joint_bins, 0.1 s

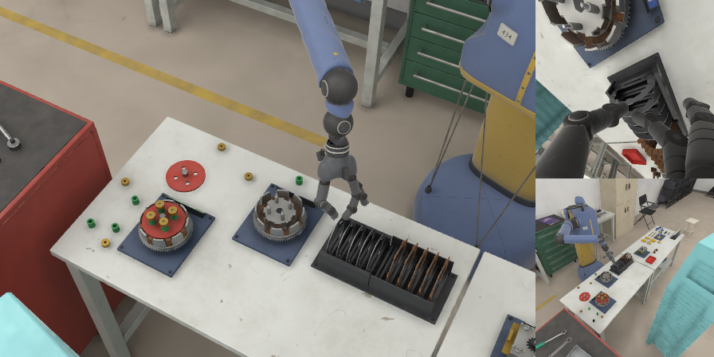R joints 102 34 -97 97 -65 1 -9, 893 -60 155, 30 29 -91, -93 32 -20, 45, tips 0 -5 174, 15 103 172, -15 22 178. Torso joints 592. Base. Camera 1785 641 1749, -42 -45 -79, -71 71 -3

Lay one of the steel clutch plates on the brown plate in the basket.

126 127 127 126 129 127 127 76 128 128 128 128 128 128 128 128 128 128 128 128 128
